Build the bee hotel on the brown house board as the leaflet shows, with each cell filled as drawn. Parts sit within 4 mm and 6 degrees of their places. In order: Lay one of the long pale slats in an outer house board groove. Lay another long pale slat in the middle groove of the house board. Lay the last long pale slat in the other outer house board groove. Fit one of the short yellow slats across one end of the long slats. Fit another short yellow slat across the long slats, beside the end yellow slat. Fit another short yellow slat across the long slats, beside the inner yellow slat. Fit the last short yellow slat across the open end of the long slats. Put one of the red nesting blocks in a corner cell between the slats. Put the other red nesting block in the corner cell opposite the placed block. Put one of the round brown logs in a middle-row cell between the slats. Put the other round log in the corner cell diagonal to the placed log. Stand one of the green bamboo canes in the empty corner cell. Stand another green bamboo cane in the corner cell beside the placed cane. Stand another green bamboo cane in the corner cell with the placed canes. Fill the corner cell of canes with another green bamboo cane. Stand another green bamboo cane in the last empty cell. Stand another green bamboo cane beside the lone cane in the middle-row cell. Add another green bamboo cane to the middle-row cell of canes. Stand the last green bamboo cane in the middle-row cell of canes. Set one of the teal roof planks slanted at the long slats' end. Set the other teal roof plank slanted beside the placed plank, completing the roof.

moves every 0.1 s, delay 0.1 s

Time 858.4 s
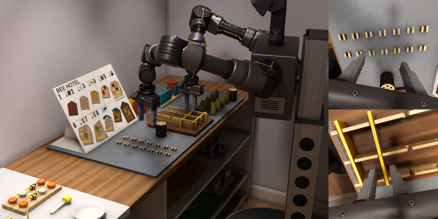C521 R533712791500600500412500547026e546614843 L484702727500600500432500573068e508611674

hold
hold
B500500504
B500500516
B500500534
L500500498 B500500550
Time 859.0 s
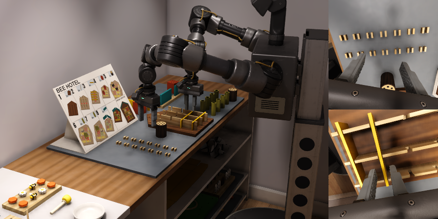C521 R532712789500600500411500546026e544614842 L484702725500600500431500572068e509611672

R500499497 L500500496 B500500561
B500500567
B500500567
B500500560
B500500550
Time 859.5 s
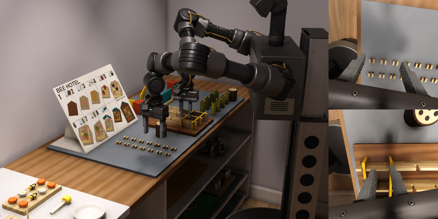C521 R525712764500600500403500523026e522614816 L494702689500600500415500553068e533611643

B500500535
R500500502 L500500502 B500500518
hold
L499500503
hold
